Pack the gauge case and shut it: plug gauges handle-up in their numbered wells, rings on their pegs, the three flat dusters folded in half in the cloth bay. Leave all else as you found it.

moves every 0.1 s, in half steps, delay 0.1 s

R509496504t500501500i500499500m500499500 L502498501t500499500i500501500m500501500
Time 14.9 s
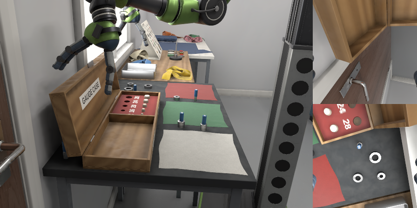C521 R472550571500600500403500525126t500425646i512574647m488574647e537469594 L456549422459588475590533471126t500575645i512426647m488426647e540507479

R507498504t500509500i500491500m500491500 L505496503500502500500t500491500i500509500m500509500
R506500507497498503500t500512500i500488500m500488500e499506504 L508496506500504500500t500488500i500512500m500512500
R503504510495494505500t500511500i500489500m500489500e506516507 L511496512500508500500t500489500i500511500m500511500
R500508515492492508500t500510499i500490499m500490499e507532513 L517496516502512499500t500489500i500511500m500511500
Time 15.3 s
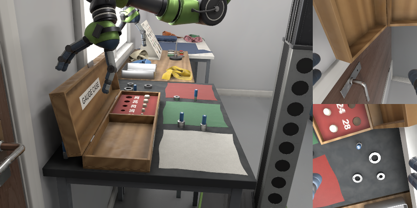C521 R472550571500600499403500525112t500435646i512564647m488564647e536468594 L456549422459588476589533469112t500565646i512436647m488436647e540507479

R495512520490488511500t500511500i500489500m500489500e510530514 L520492522502516499500t500489500i500511500m500511500
R492516523489486513500t500511500i500489500m500489500e513532517 L524492527502520499500t500489500i500511500m500511500
R490520525486482518500t500512500i500488500m500488500e512542522 L527492532504526499500t500489500i500511500m500511500
R487520530485478521500t500511500i500489500m500489500e517542525 L531490537504530499500t500489500i500511500m500511500
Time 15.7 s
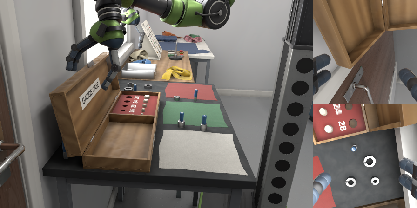C521 R469553573494600494402495518087t500447646i512551647m488551647e538474596 L459549426457588480586533462087t500553646i512449647m488449647e544510481

R486520533483474523500t500511500i500489500m500489500e520544528 L535490540503534497500t500489500i500511500m500511500
R484520535484472525500t500511500i500488500m500488500 L538490544503536497500t500489500i500511500m500511500
R486518535484470527500t500512500i500488500m500488500 L539490546503538497500t500489500i500512500m500512500
R486514535484470527500t500512500i500488500m500488500 L539492548501540498500t500488500i500512500m500512500
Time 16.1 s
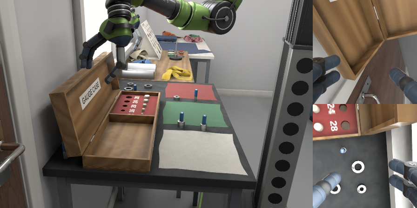C521 R466556578484597483401484505060t500461646i512538647m488538647e542483601 L464548433456589491578533447061t500540646i512461647m488461647e549514484

R490510534486468526500t500505499i500496499m500496499 L537490548501540498500t500495499i500504499m500504499
R492508533486468526500t500515496i500488497m500488497 L537490548501540498500t500485496i500511497m500511497
R494506533489468528500t500505499i500496499m500496499 L537490548501538496500t500496499i500503499m500503499
R496504532491468527500t500512497i500491498m500491498 L537492548501538496500t500488497i500509498m500509498
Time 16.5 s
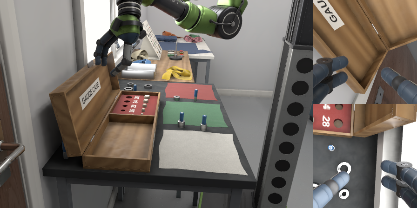C521 R463558583474592471405470489035t500474644i512526645m488526645e547490605 L469546440456590501565533431037t500527644i512472645m488472645e556518487

R500500531493466527500t500495502i500503502m500503502 L535492547501538496500t500503501i500498501m500498501
R502498531493466527500 L535492547501540498500t500504502
R504496530494466526500 L535492547499540498500i500497502m500497502
R506494530496464526500i500502500m500502500 L535492549499540498500
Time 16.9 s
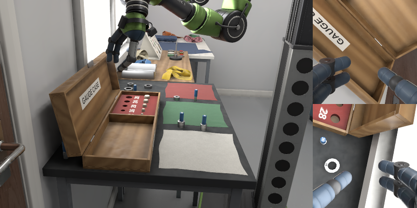C521 R462559588467586461414456474037t500473645i512527647m488527647e552497609 L475545448459591511549532419037t500527645i512473646m488473646e561521490

R508492529498464525500 L535492549497538497500
R512490530498464525500 L534492549497538497500
R514490529500464525500 L534492549497538497500
R514488529502462524500 L531492548497540497500
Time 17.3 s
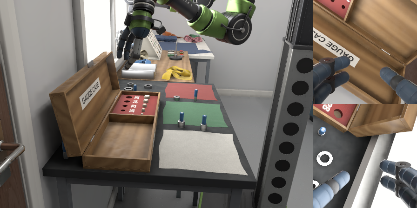C521 R463557592464580453428444459040t500471646i512528646m488528646e557502612 L480544456464592518531530410039t500529646i512472647m488472647e566524494

R516488529504462522500 L531492548497540497500
R518488528504462522500 L529494548497540497500
R520488528506462521500 L530494550497538497500
R520488530508460523500 L529494548495538497500
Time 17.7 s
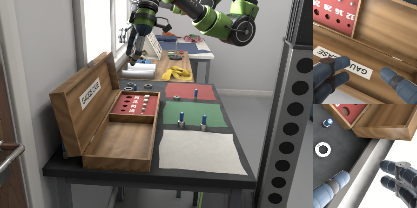C521 R465556596465577446446437445040t500471646i512528646m488528646e561506614 L484544464471593524511528405039t500529646i512472647m488472647e570525496

R520488530510460522500 L530494550495538497500
R522488529509460520500 L530494550495538497500
R522488529511460520500 L528494551495538497500
R523488531513460519500 L527496549493538498500
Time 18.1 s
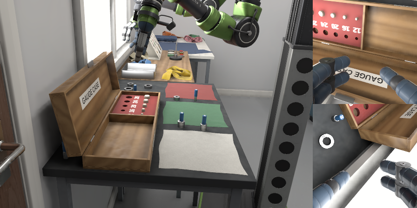C521 R468554601469575442468434432040t500471646i512528646m488528646e565510616 L489543472478594527491525404039t500529646i512472647m488472647e575526499

R523488531515460517500 L525496549493538498500
R525488531517460516500 L525496549493540498500
R523488531517460516500 L525496549494538500500
R525490533519460516500 L525496549494538500500
